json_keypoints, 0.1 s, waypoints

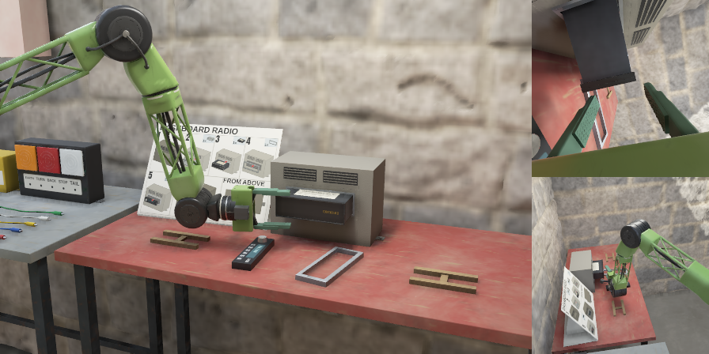R 989 -366 111, 71 -71 2, -1 1 100, 76. Base. Camera 138 -1453 550, 57 79 -25, 81 -59 -1
{"arm": {"points": [903.9, -281.2, 108.8, 989.5, -366.5, 63.1, 988.2, -365.3, 158.7]}, "base": [0.0, 0.0, 0.000]}

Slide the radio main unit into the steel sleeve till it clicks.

{"arm": {"points": [915.6, -311.7, 110.0, 1002.7, -394.9, 80.7, 1002.0, -394.1, 143.3]}, "base": [0.0, -0.2, 0.000]}
